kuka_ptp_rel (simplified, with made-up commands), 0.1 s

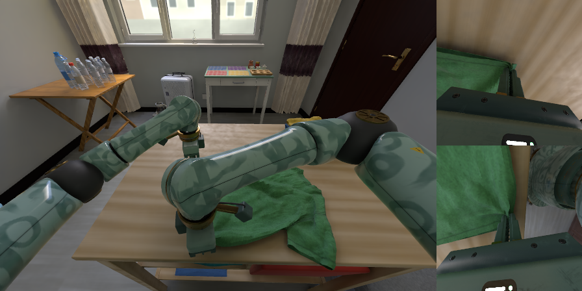R joints 111 5 -96 116 122 -101 42, 371 35 34, 0 -1 -100, -99 -17 0, 4. L joints 89 15 -63 75 115 -134 23, 619 91 32, 0 0 -100, 98 19 0, 4. Torso joints 162. Base. Head 0 39. Camera 237 0 424, 78 0 -63, 0 -100 0

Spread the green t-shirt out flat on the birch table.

R: PTP_REL {A1 0.25, A2 -1.15, A3 -0.09, A4 -1.15, A5 0.14, A6 0.21, A7 0.72}
R: GRIP(4.2)
L: PTP_REL {A1 0.07, A2 0.04, A3 0.08, A4 -0.31, A5 0.07, A6 -0.31, A7 -0.97}
L: GRIP(3.7)
